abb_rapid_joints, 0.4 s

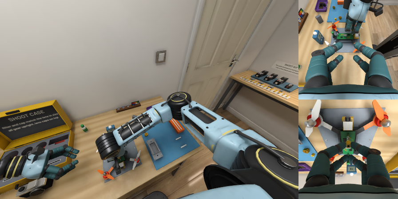R joints 76 13 -101 108 57 -83 10, 383 29 896, 26 0 -96, 1 100 0, 7, tips 19 -11 131, 19 12 131, -19 6 130, -19 -6 130. L joints 56 81 -73 113 131 -57 9, 394 194 989, -2 -79 -62, -100 2 0, 26, tips 19 21 131, 19 -21 131, -19 -21 131, -19 21 131. Torso joints 748. Base. Camera 129 -33 1456, 67 -32 -67, -42 -91 0
T_ROB_R: MoveAbsJ [76.0,13.3,-101.0,107.8,57.1,-83.3,10.1], vmax, fine, tool0;
T_ROB_R: g_MoveTo 7.5;
T_ROB_R: Set_thumb [18.6,-11.4,130.6];
T_ROB_R: Set_index [18.6,12.3,130.9];
T_ROB_R: Set_middle [-18.6,5.9,130.0];
T_ROB_R: Set_ring [-18.6,-6.1,129.8];
T_ROB_L: MoveAbsJ [55.8,80.7,-73.3,113.2,131.0,-56.6,9.2], vmax, fine, tool0;
T_ROB_L: g_MoveTo 25.6;
T_ROB_L: Set_thumb [18.6,20.9,131.2];
T_ROB_L: Set_index [18.6,-20.9,131.1];
T_ROB_L: Set_middle [-18.6,-21.1,131.4];
T_ROB_L: Set_ring [-18.6,21.1,131.1];
Set_torso [748.4];
Set_base [0.0,0.0,0.0];

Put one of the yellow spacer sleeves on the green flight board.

T_ROB_R: MoveAbsJ [75.7,13.2,-101.2,107.5,56.8,-82.9,10.0], vmax, fine, tool0;
T_ROB_R: g_MoveTo 0.0;
T_ROB_R: Set_thumb [18.6,-5.3,128.2];
T_ROB_R: Set_index [18.6,1.9,126.6];
T_ROB_R: Set_middle [-18.6,-1.1,127.0];
T_ROB_R: Set_ring [-18.6,0.8,126.4];
T_ROB_L: MoveAbsJ [55.8,80.7,-73.3,113.1,131.0,-56.7,9.1], vmax, fine, tool0;
T_ROB_L: g_MoveTo 25.5;
T_ROB_L: Set_thumb [18.6,21.0,131.3];
T_ROB_L: Set_index [18.6,-20.6,131.4];
T_ROB_L: Set_middle [-18.6,-21.7,131.2];
T_ROB_L: Set_ring [-18.6,21.6,131.5];
Set_base [-0.1,0.0,0.0];
